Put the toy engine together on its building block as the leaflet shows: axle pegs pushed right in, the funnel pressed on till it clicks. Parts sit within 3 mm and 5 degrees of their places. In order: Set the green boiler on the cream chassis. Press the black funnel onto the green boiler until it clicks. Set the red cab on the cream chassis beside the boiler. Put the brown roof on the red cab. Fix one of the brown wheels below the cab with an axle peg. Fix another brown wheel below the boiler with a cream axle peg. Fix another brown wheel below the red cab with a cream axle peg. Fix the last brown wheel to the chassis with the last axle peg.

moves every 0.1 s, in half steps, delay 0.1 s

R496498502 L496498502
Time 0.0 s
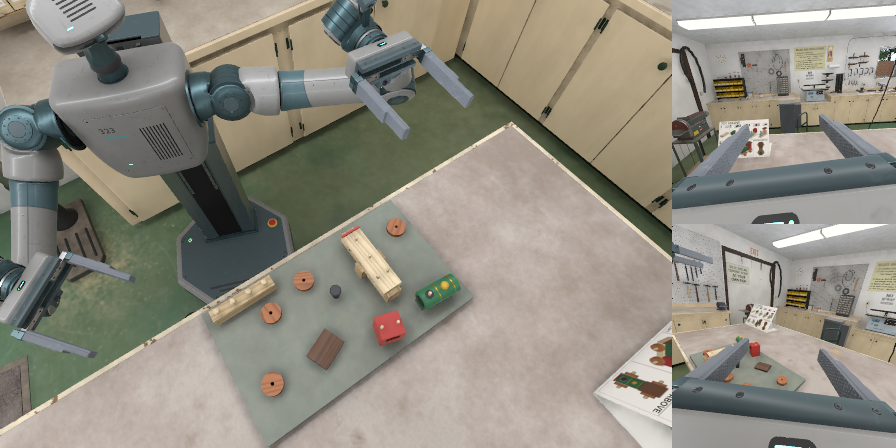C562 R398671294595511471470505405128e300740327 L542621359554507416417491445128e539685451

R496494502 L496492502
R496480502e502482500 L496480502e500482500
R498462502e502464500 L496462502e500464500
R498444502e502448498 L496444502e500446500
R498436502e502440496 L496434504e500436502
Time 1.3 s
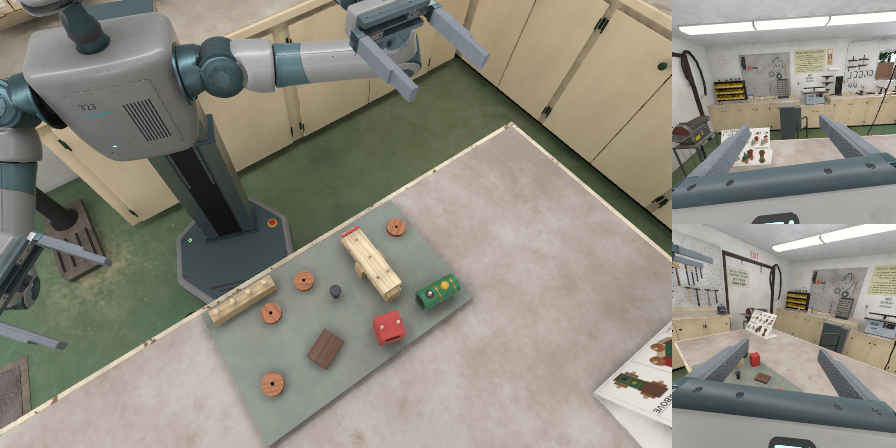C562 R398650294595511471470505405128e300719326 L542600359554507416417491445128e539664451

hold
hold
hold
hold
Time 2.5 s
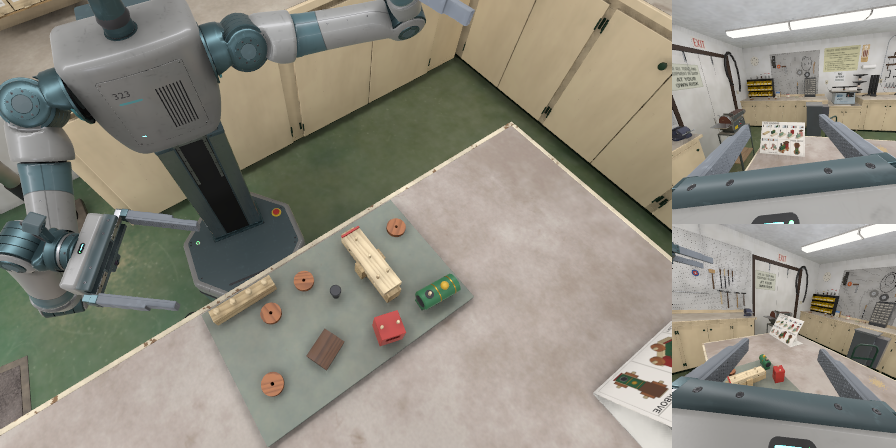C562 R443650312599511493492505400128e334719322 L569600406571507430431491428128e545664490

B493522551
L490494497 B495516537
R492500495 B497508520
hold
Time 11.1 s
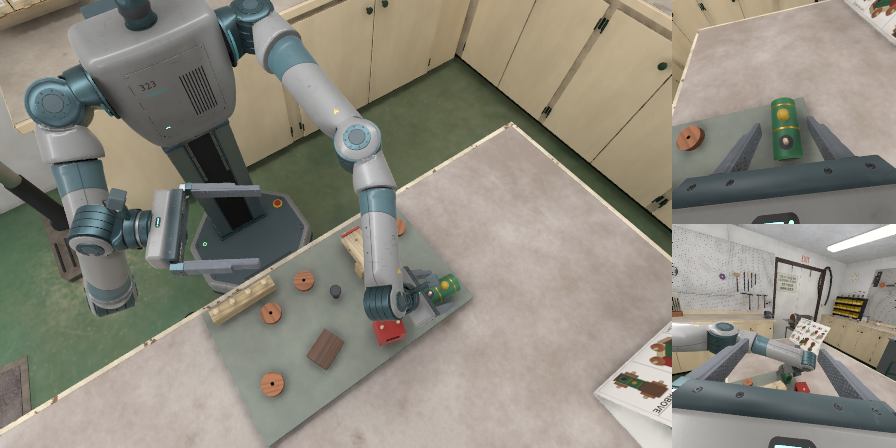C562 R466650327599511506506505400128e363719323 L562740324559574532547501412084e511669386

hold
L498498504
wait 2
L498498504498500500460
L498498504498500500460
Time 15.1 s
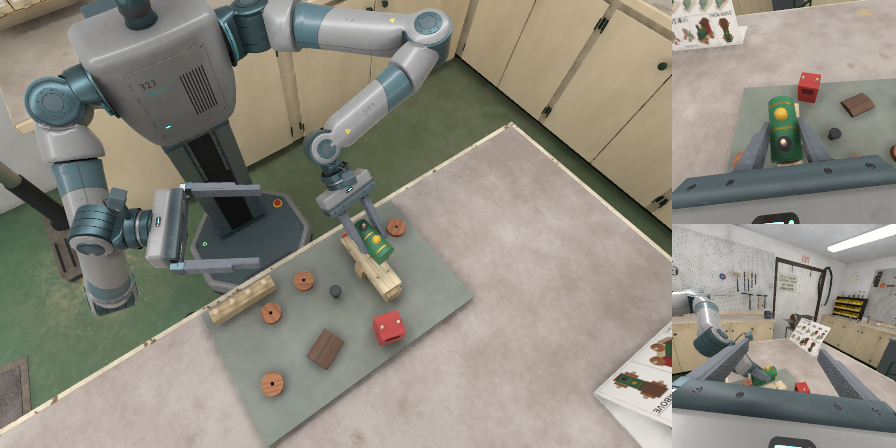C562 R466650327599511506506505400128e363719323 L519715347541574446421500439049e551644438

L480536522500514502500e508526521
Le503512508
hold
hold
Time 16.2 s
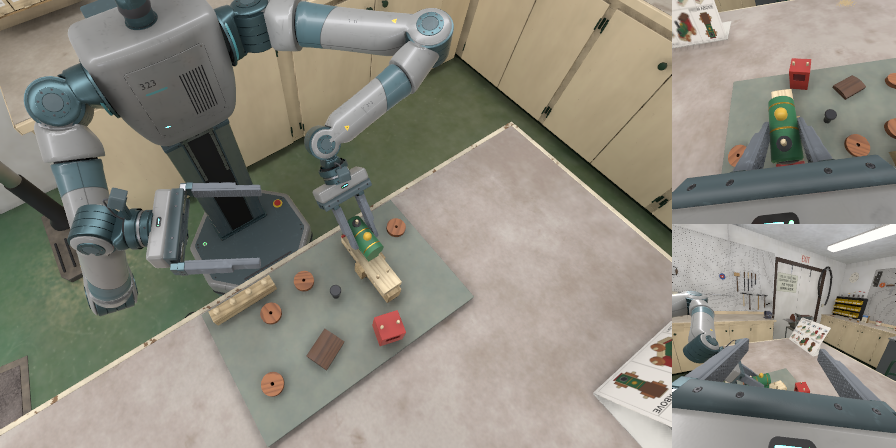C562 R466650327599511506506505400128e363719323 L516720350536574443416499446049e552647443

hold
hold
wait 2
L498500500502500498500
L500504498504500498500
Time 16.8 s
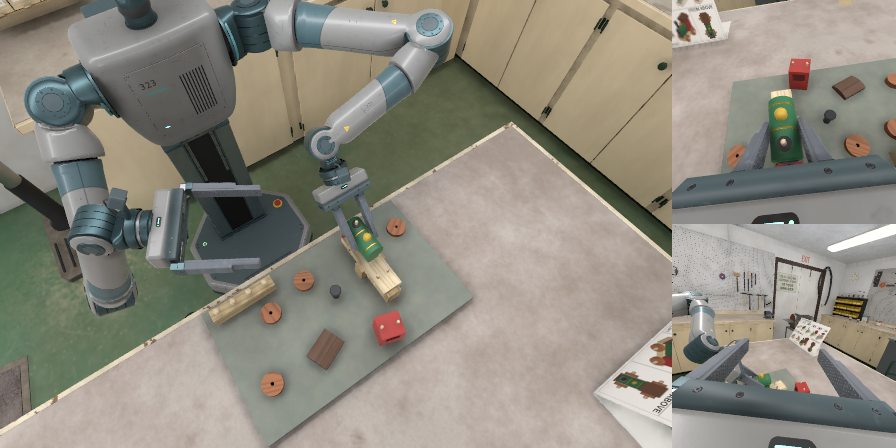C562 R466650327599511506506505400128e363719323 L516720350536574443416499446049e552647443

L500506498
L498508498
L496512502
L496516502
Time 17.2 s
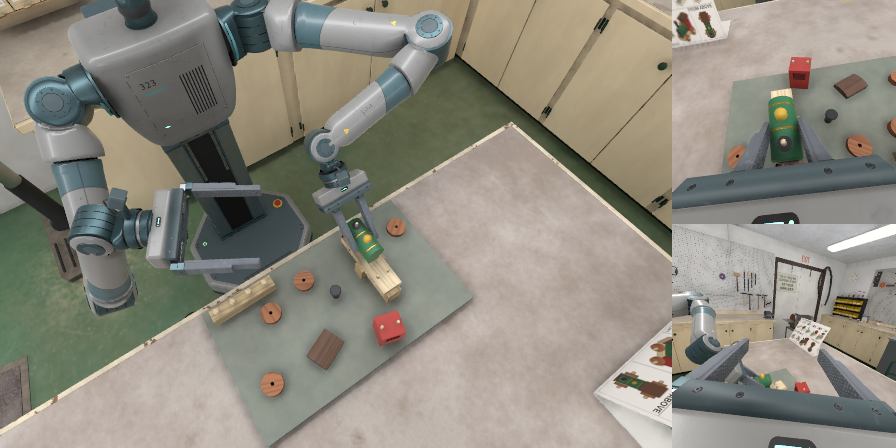C562 R466650327599511506506505400128e363719323 L516722349536575444416501446049e552647441

L498520502
L498526502
L498528502
hold
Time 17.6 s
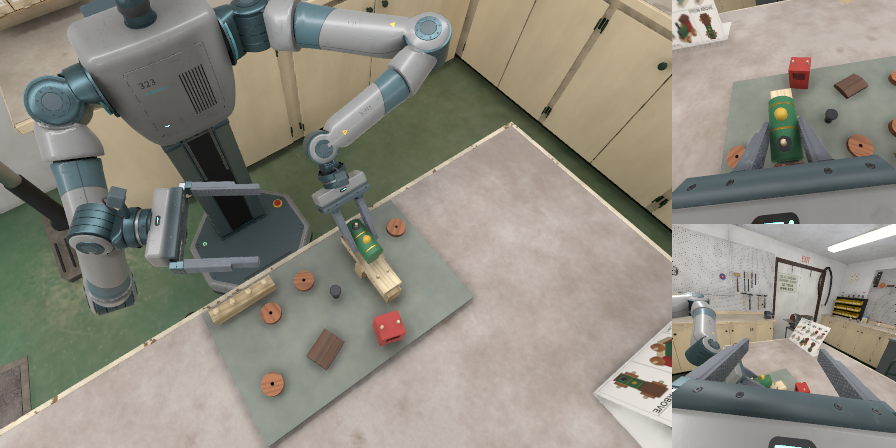C562 R466649328599511506506505400128e363719323 L516722349537574444416501446049e552648441

hold
hold
hold
hold
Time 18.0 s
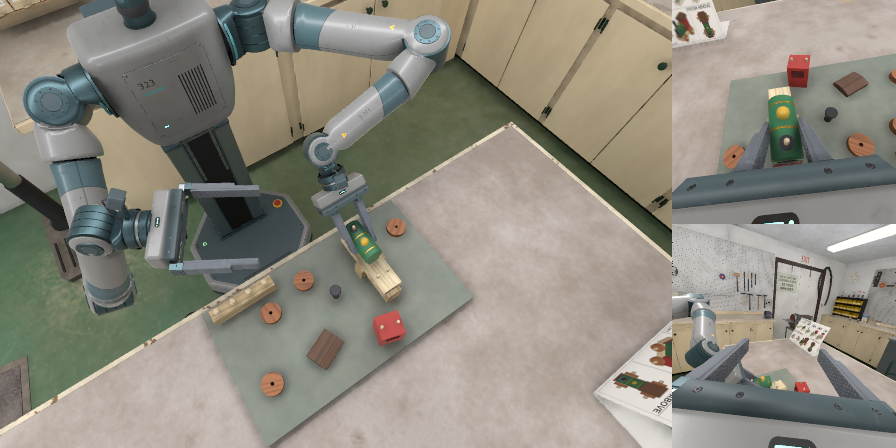C562 R466650327599511506506505400128e363719323 L515725349536574443416501446049e552650441

hold
hold
hold
hold
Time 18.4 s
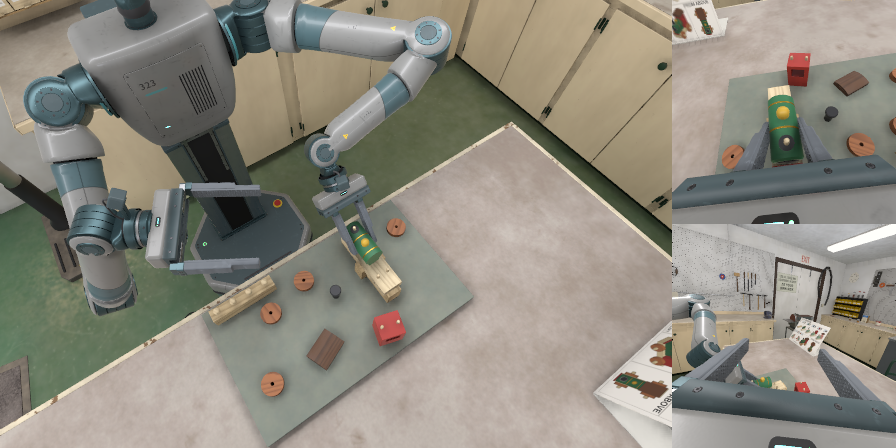C562 R466650327599511506506505400128e363719323 L515725349536574444416500446049e552650441

L502502506502500500522
hold
L500500504
hold
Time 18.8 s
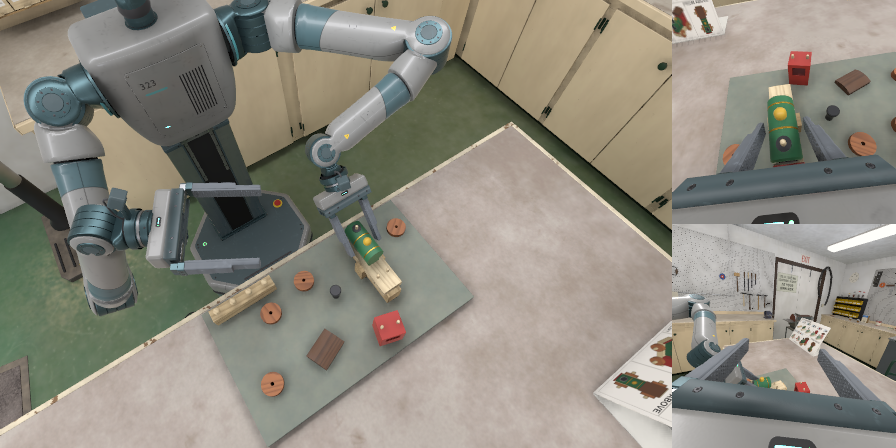C562 R466650327599511506506505400128e363719323 L516726350536575444416500446071e552650441

hold
hold
R514518499498502506460 L498472500
R536540495499506512460 L498444500
R568558493498508520460 L498416500
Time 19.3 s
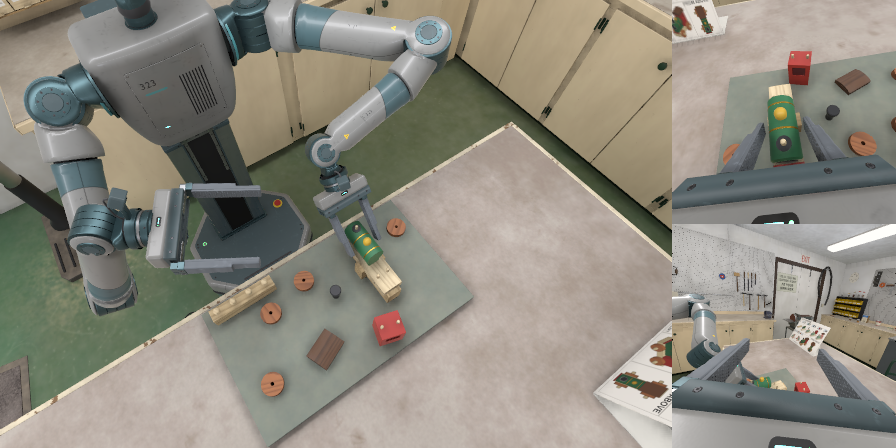C562 R466650327599511506505505400110e363719323 L516725350536575444416500446071e552650441

R589568489498510524468 L498404502
R597584484496512528500 L504394500
R589604479496514532500 L514390499
R573620478498514532500 L544396505
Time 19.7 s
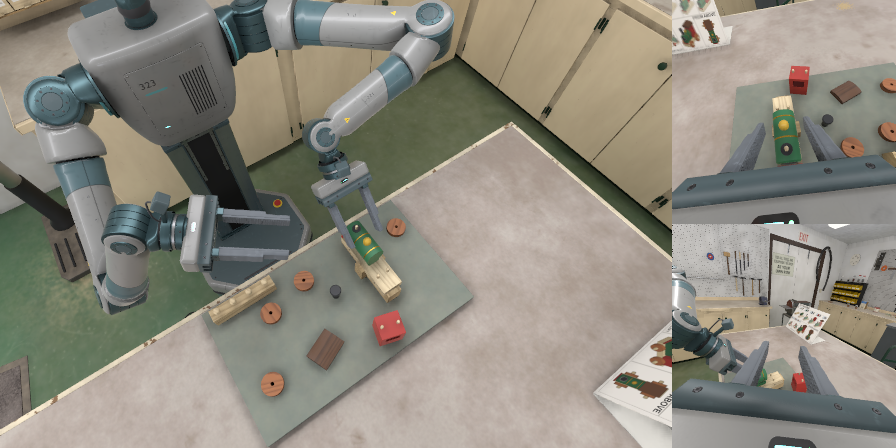C562 R480661325597524501500504400056e370717324 L516711349536575444416500446071e552641444

R557632480499514534500 L577410512
R543640487499514534500 L607444530
R534644495499514536500e520524527 L622476547
R522646504501514536500 L620506569
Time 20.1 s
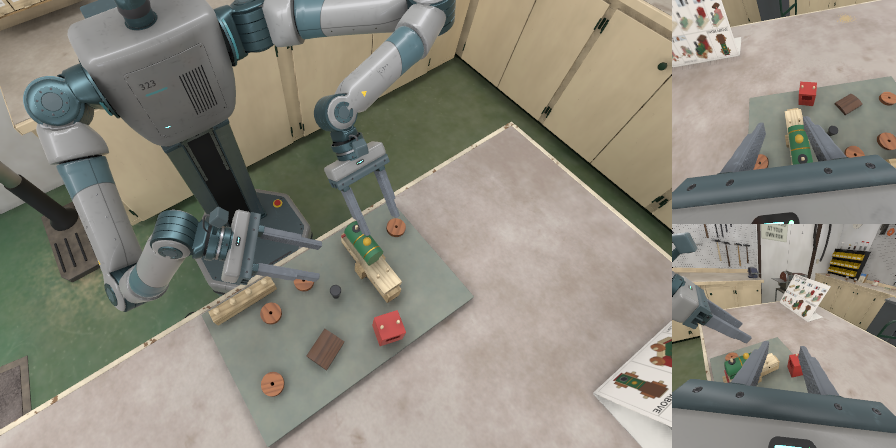C562 R491682321591542494492503400056e375719327 L526696351536575444416500446071e553634455

R511646513503514536500 L609522586
R502648522503514536500 L592526597e501538636
R494646525503514536500 L576522598
R494638525503512534500 L561510584
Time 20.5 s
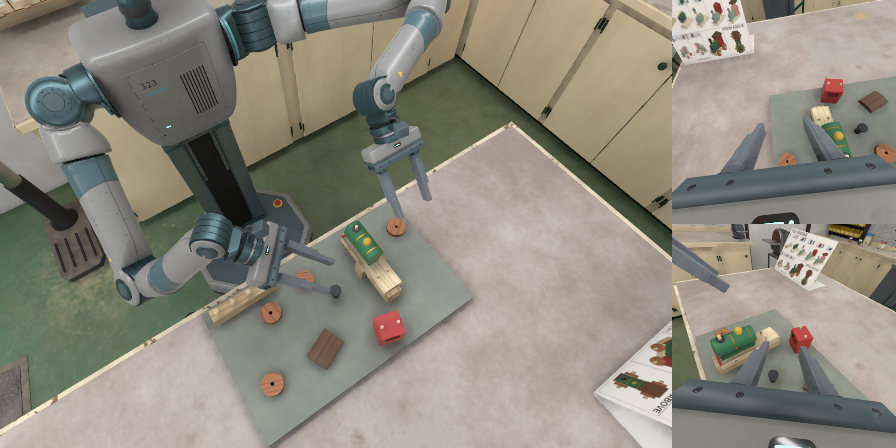C562 R494707322580559488484502401056e377724331 L546699363536575444416500446071e556640478

R496626520504512532500 L547504565
R501602514504508526500 L529500538
R506578506503506518500
R504546500
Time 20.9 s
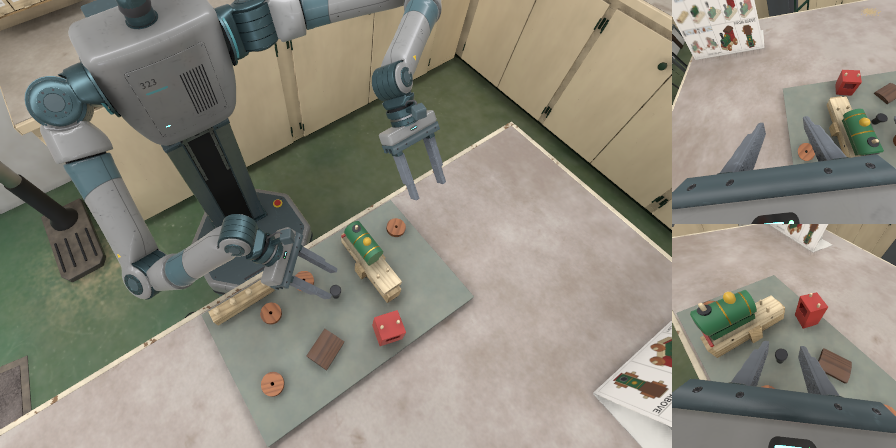C562 R494728326567573484477500403056e379728336 L555700375536575444416500446071e554644494

hold
hold
hold
hold
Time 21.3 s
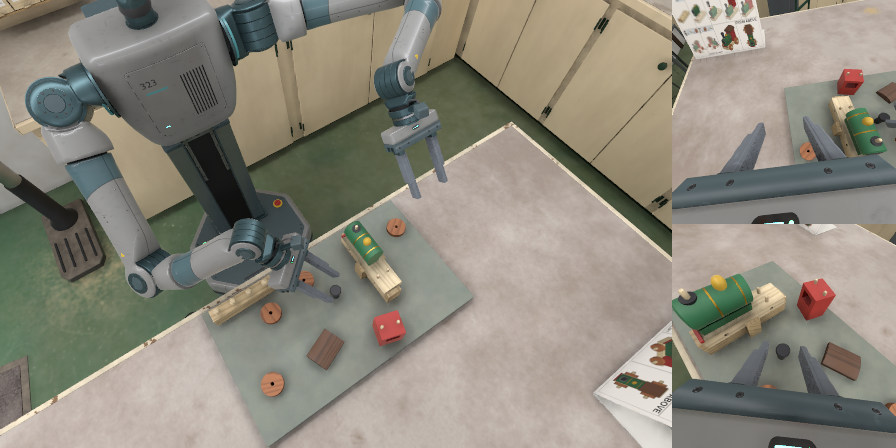C562 R495734326563576484476500403056e380728337 L556700375536575444416500446071e554644495

hold
R498498500
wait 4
R496496502 L496496500
R494496502
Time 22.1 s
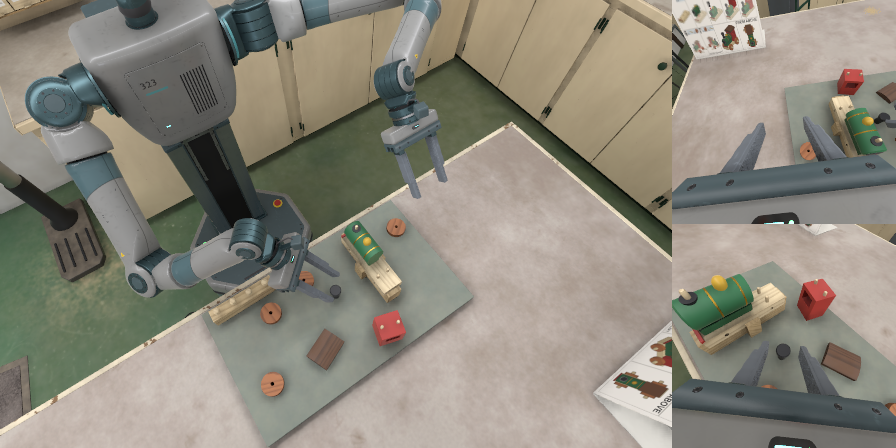C562 R495734326563576484476500403056e380728337 L556700375536575444416500446071e554644495

hold
hold
hold
R502506500
R506518498500502500500
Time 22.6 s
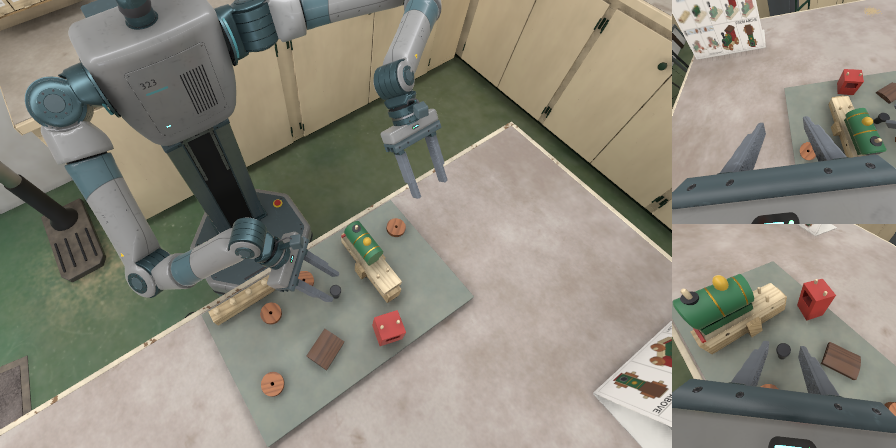C562 R495734326563576484476500403056e380729337 L556700375536575444416500446071e554644495

R512534497e505514518
R514540497
R510532499
hold
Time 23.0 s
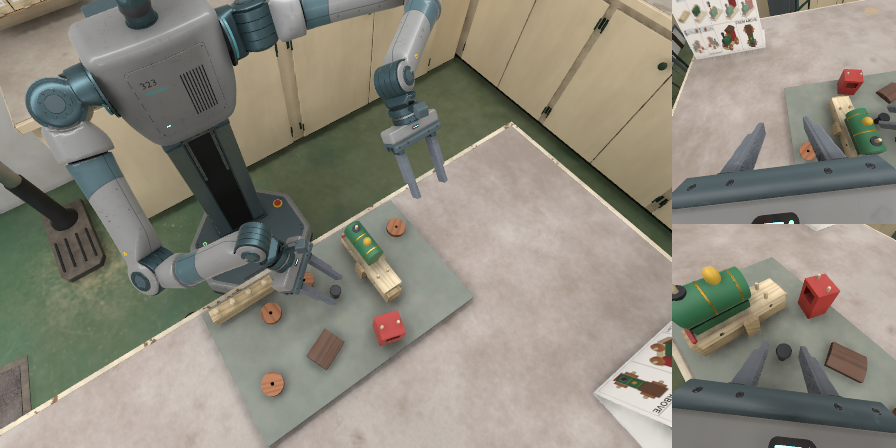C562 R497740326563576484475500403056e380730339 L556700375536575444416500446071e554644495

hold
hold
hold
R496498500500500500460
R496498500500500500460
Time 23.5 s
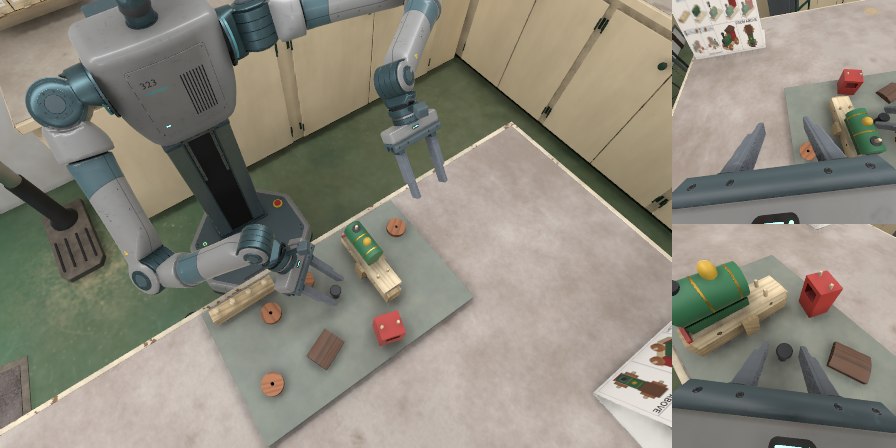C562 R498741326563576484475500403056e380731340 L556700375536575444416500446071e554644495

R496498500500500500460
R498498500500500500490
R498498500500500500490
R498498500500500500490
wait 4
R496476500
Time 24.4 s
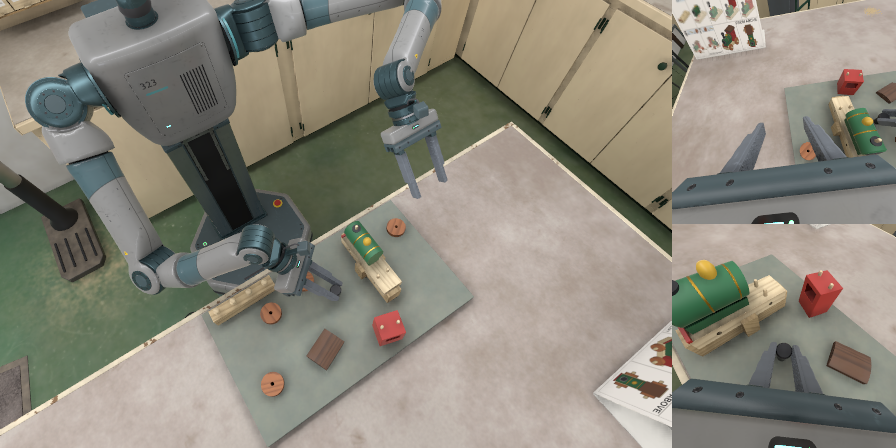C562 R498741326563576484475500403028e380731340 L556700375536575444416500446071e554644495

R498450502
R501414508500496498500
R506392520500490500500
R513378537500486500500
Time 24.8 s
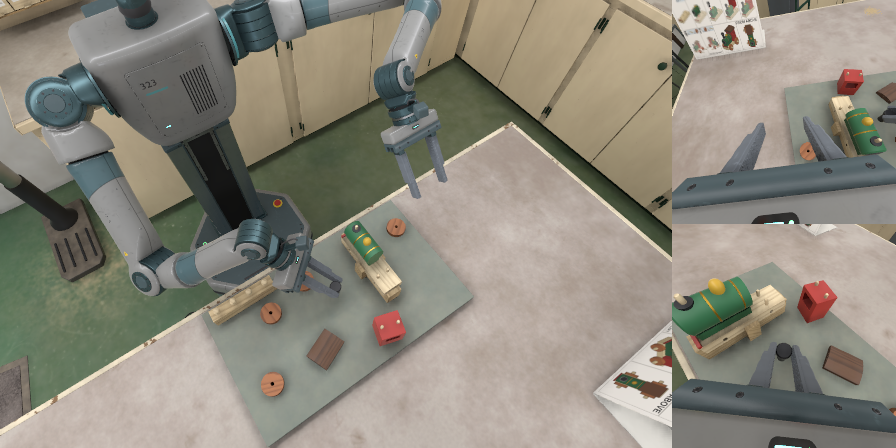C562 R498733326564576484476500403028e382728338 L556700375536575444416500446071e554644495

R520376555500484500500e571438480
R528382572500484500500e573430480
R531392584500484500500e571422478
R536402596500484500500e566412475
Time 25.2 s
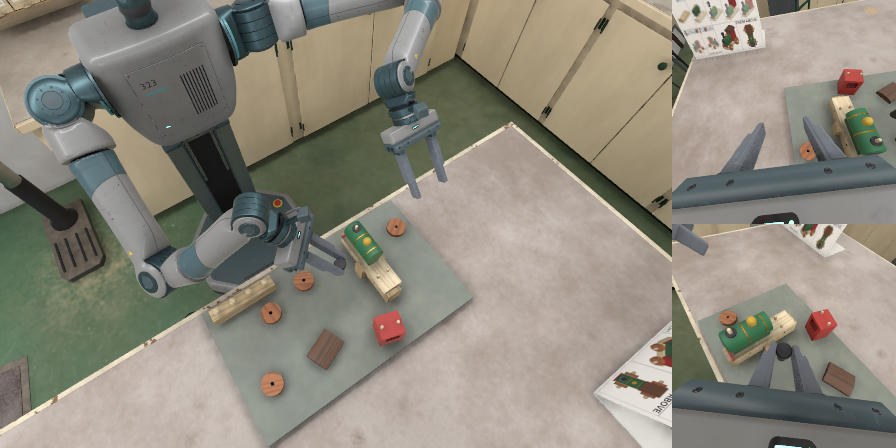C562 R502713335565576490484500401028e392719334 L556700375536575444416500446071e554644495

R538416601500484500500e565414481
R540440605500486500500e564436501
R538466599500488500500
R528498574500490500500
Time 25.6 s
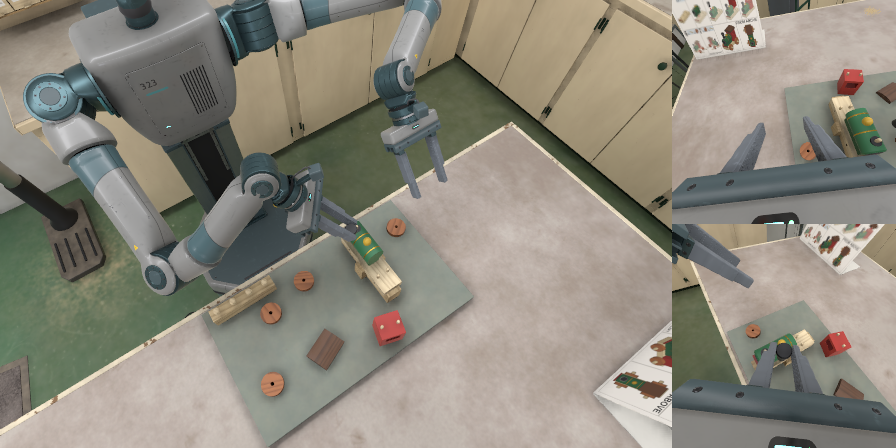C562 R509701351565576495492499400028e403705331 L556700375536575444416500446071e554644495

R513520543
R503524518
hold
R496504500
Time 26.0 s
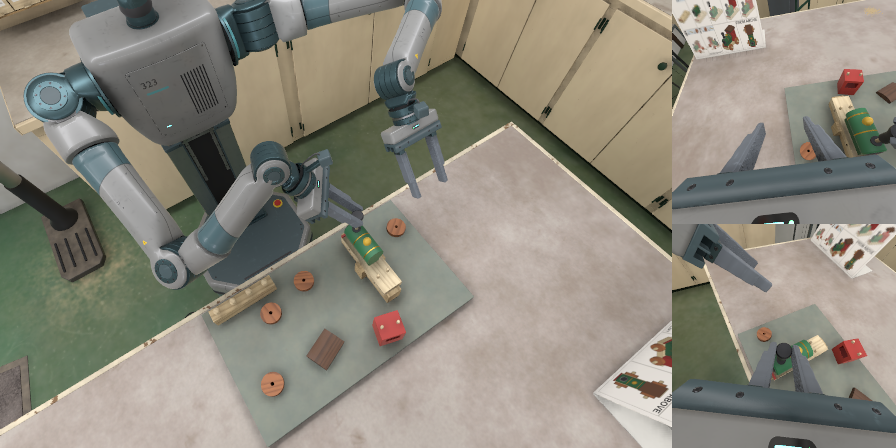C562 R512703358565576497496499400028e407705334 L556700375536575444416500446071e554644494

hold
hold
L496498502
hold
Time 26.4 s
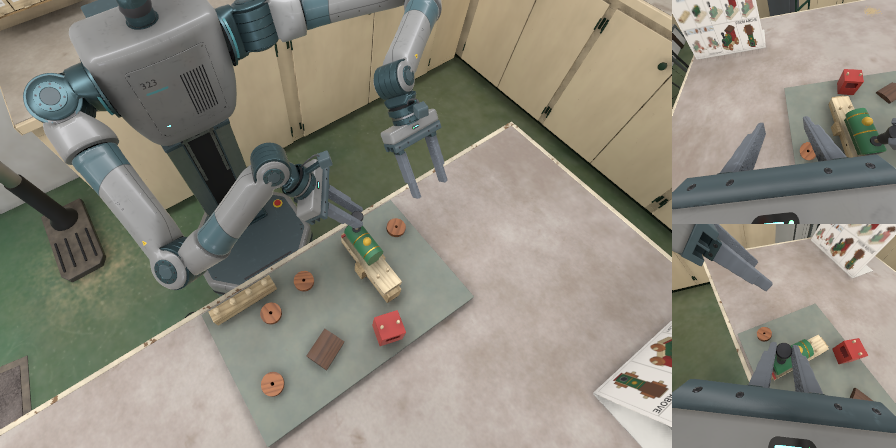C562 R512703358565576497496499400028e407705334 L556700375536575444416500446071e554644494

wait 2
R496502500500498498500
R496506500500496498500
R496508500
R496510500
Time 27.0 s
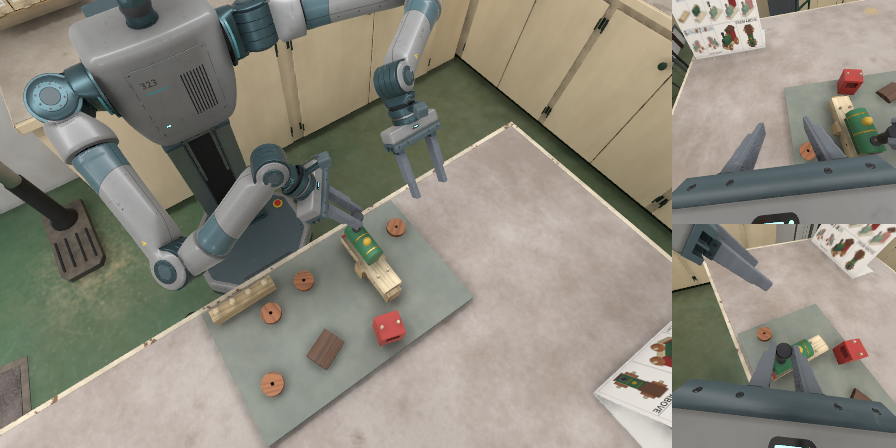C562 R512704358565576497497499400028e406706334 L556700375536575444416500446071e554644495

R496512500
R496516500
R498516500
R498516500
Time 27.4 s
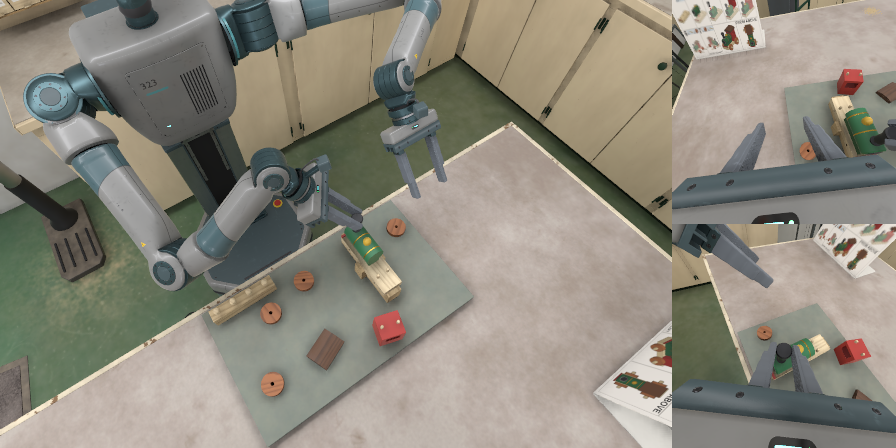C562 R512706358566575498498499400028e405707334 L556700375536575444416500446071e554644495

R496512500
hold
hold
hold
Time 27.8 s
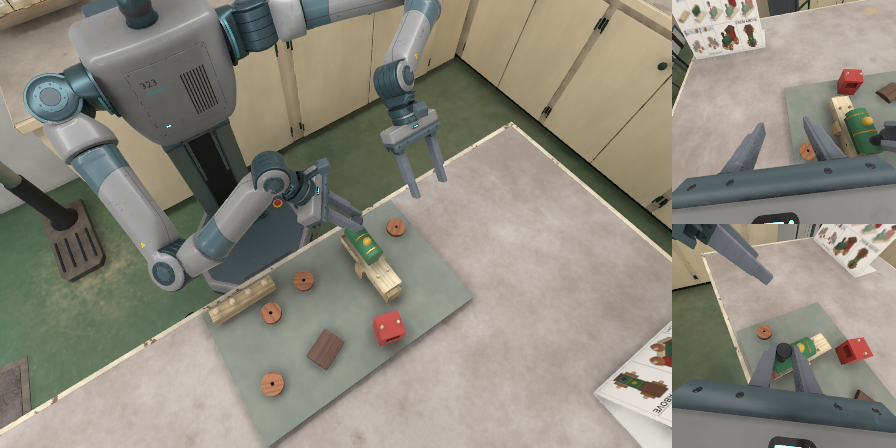C562 R512708358566575498498499400028e404709334 L556700375536575444416500446071e554644495

hold
R498506502
R498510502
R498514502
R496518502
R496520500
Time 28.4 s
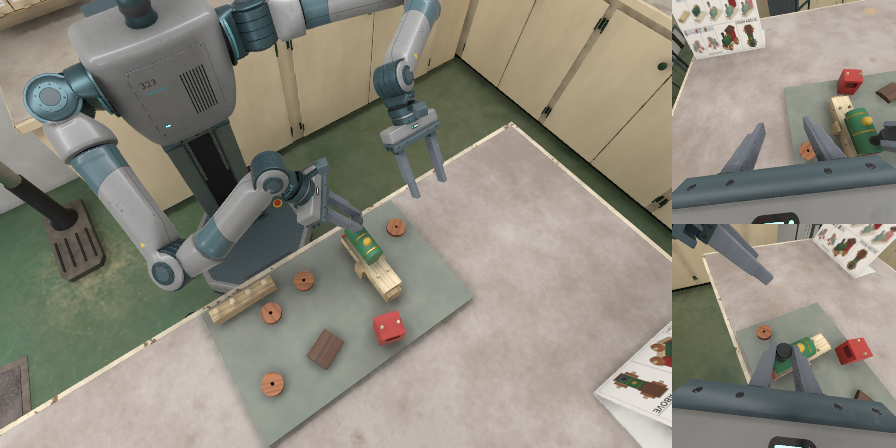C562 R512708358567575497497499400028e404709334 L555700375536575444416500446071e554644494

hold
hold
R498516500
R498510500
R496504500
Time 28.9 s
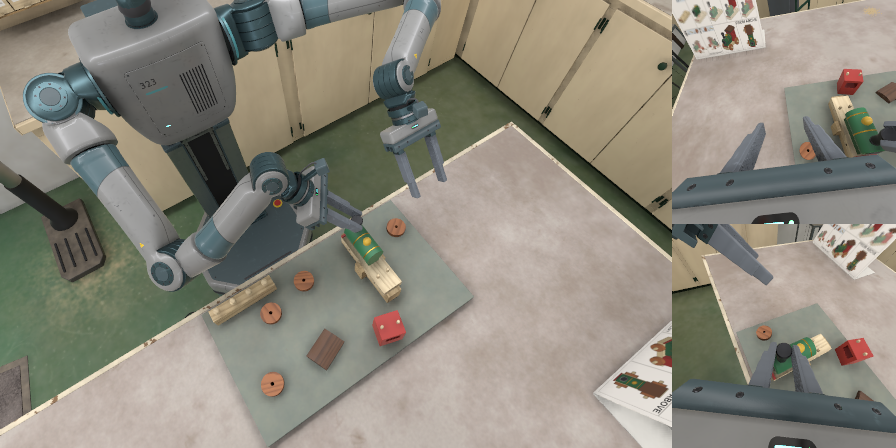C562 R512708358567574498498499400028e403709334 L555700375536575444416500446071e554644494

R496498500
R496494500
R496490500
hold
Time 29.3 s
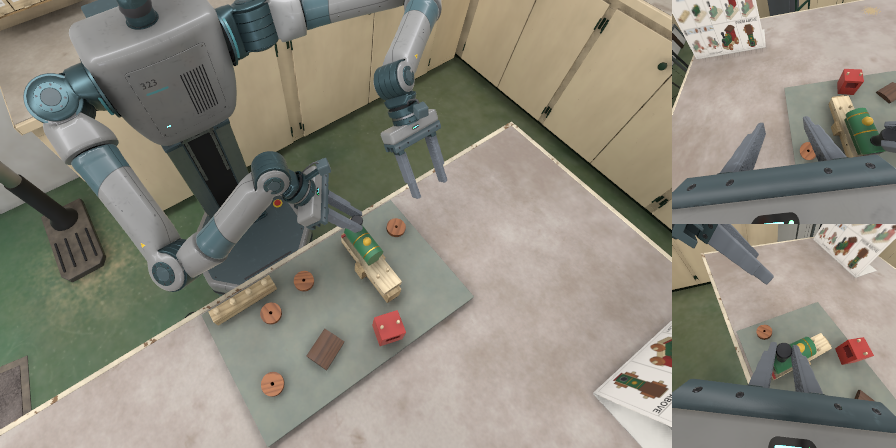C562 R512708358566575498498499400028e404709334 L556700375536575444416500446071e554644494

R496490502498500500500
R496492502
hold
hold
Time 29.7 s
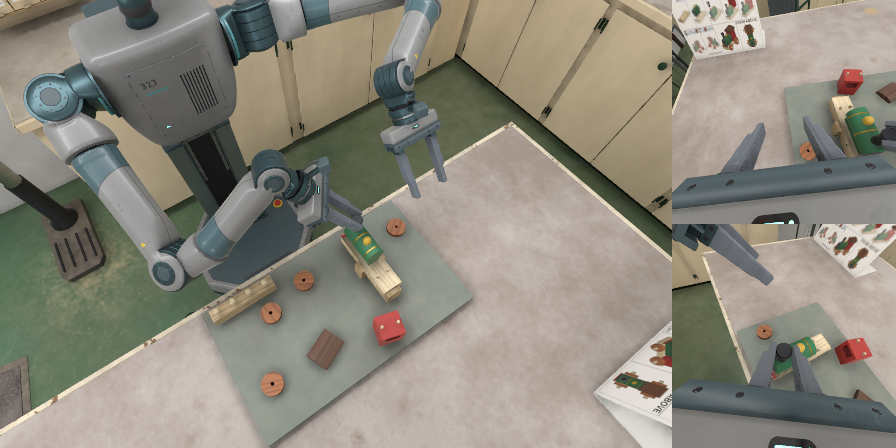C562 R512707358566575498498499400028e405708334 L556700375536575444416500446071e554644495

hold
R496502500
R496506500
R496508500
hold
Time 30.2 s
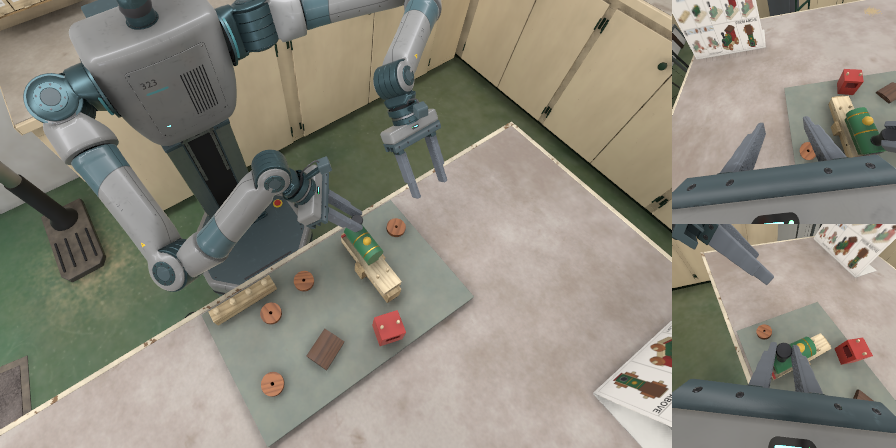C562 R512708358566575498498499400028e405708334 L556700375536575444416500446071e554644495

hold
hold
hold
R498500500500500500522
hold
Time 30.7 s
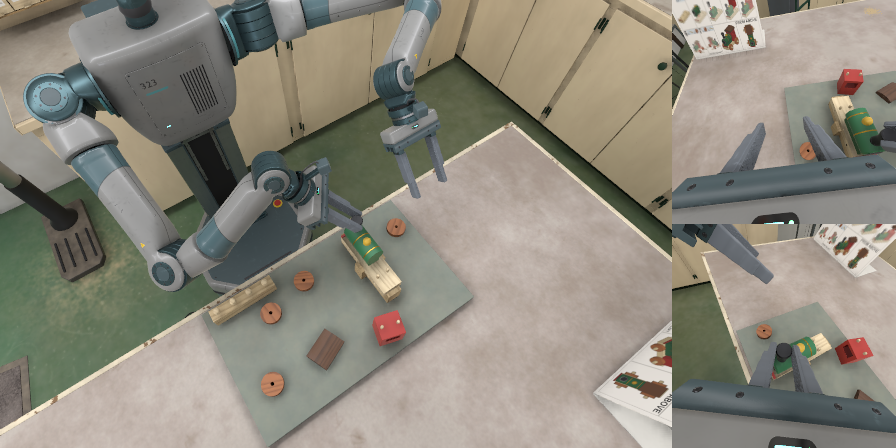C562 R512708358566575498498499400028e404708334 L556700375536575444416500446071e554644495

hold
hold
R496496502
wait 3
R488474501 L515498513
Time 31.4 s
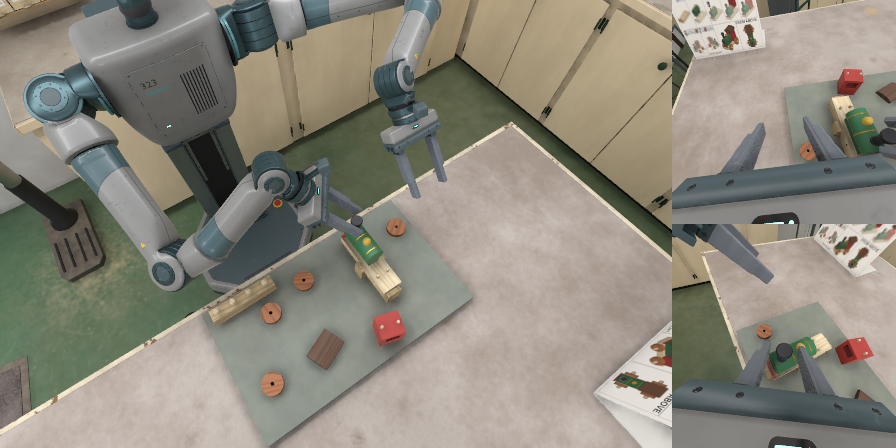C562 R512709358566575498498499400050e404708334 L556700375536575444416500446071e554644495

R480450500500500500540e509478491 L532498524
R469418494500496500500e513460483 L545496533
R465406485500494502500 L543496533
R474416448500490504500 L530496522
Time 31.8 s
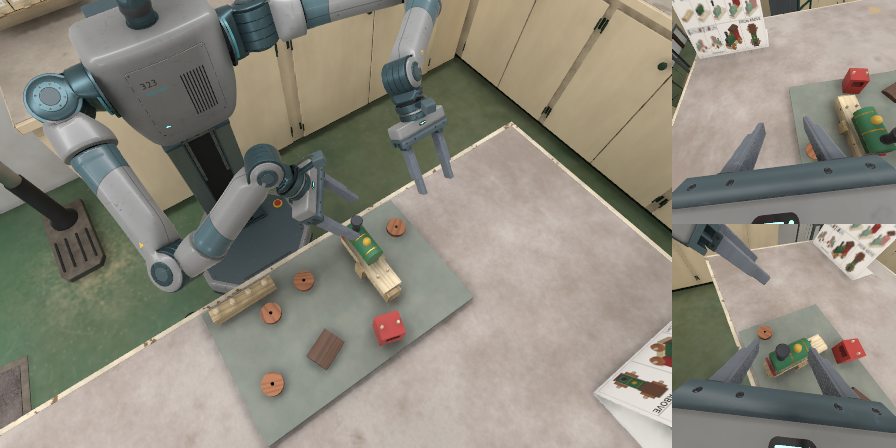C562 R509700358566575498499499400090e405705333 L561700379536575444416500446071e553645499

R489442411500486504500
R507478381500484504500 L502498502
R520508370500484504500
R530534371500484504500e482482479
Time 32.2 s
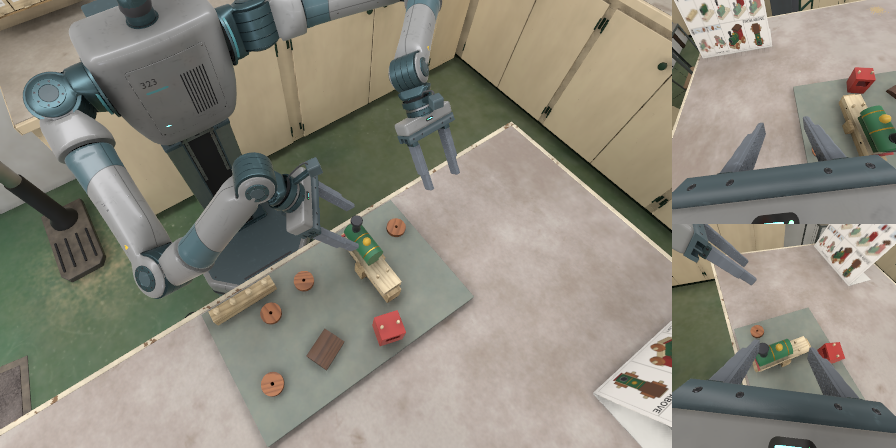C562 R508692344564577503506499400090e403696326 L564700380536575444416500446071e552646502

R534548375498486504500e493486489
R539560381498484504500
R539566383498486504500
R541572386498486502500
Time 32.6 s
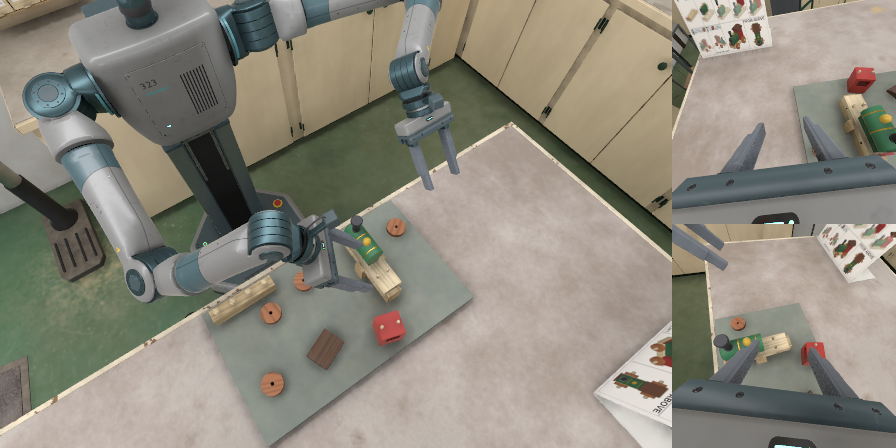C562 R514700323561579510516500401090e401693323 L564700381536575444416500446071e552646502

R542578392498486502500
R541584405498486502500
R538584419498486504500
R532576447
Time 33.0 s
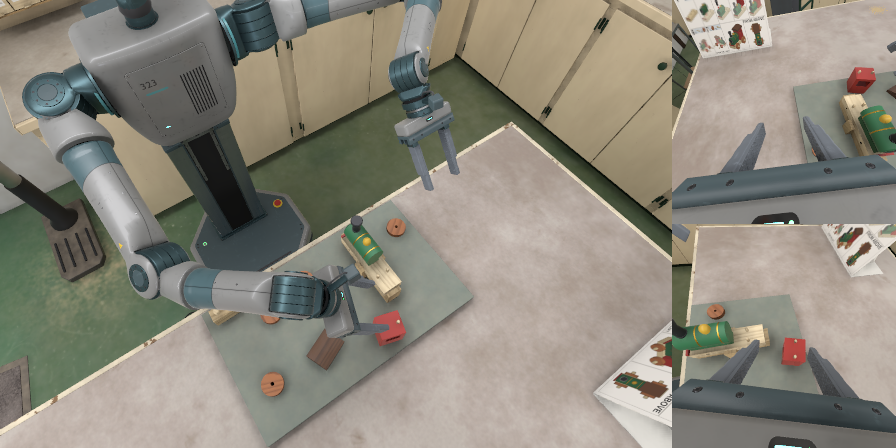C562 R521713305558580515525501403090e405688323 L564700380536575444416500446071e552646502

R524564472498494502500
R511542491
hold
hold
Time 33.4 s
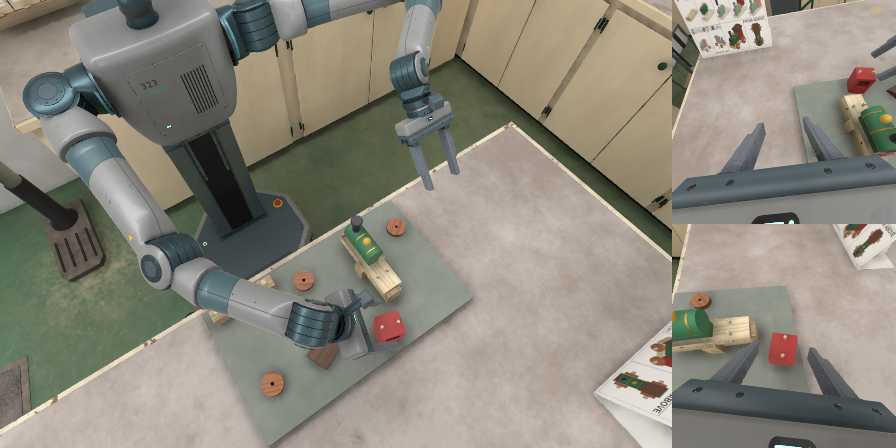C562 R525723300556581518529501404090e412684327 L564700381536575444416500446071e552646502

hold
hold
R498498502
hold
hold
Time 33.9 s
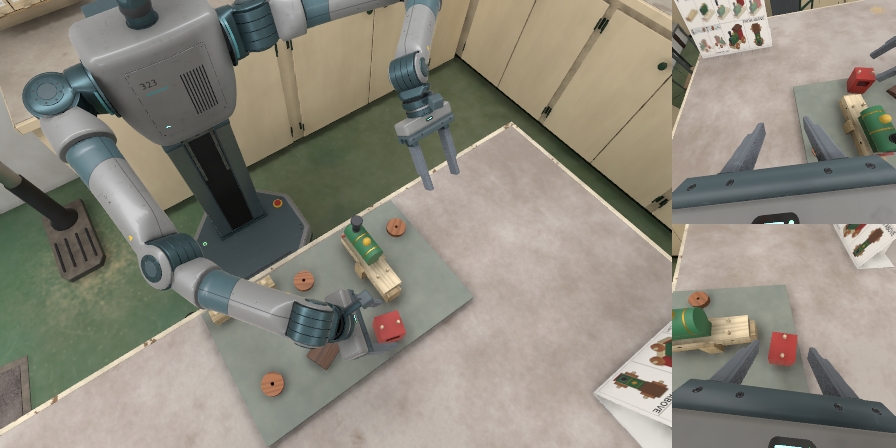C562 R525723300556581517528501404090e412684327 L564700381536575444416500446071e552646502

hold
R498502502
R500506502498500498500
R500510504
R502514504
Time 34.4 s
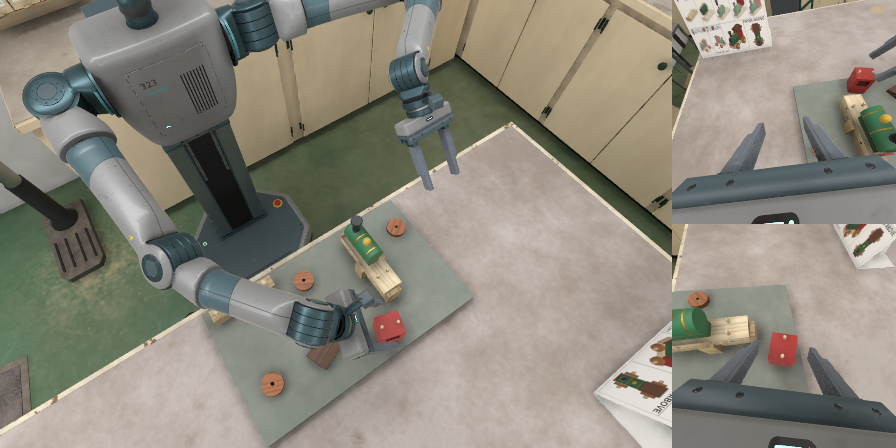C562 R525724300556581517528500404090e412684327 L564700381536575444416500446071e552646502

R504522504
R506532506
R508540505
R510544505
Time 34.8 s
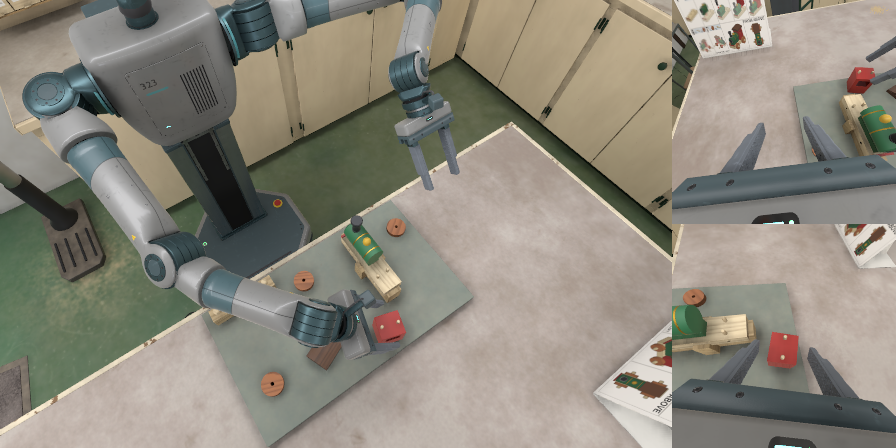C562 R527728301557581516528499404090e413686328 L564700381536575444416500446071e552646502

R512544505
R511542507
R506528504
R500514504
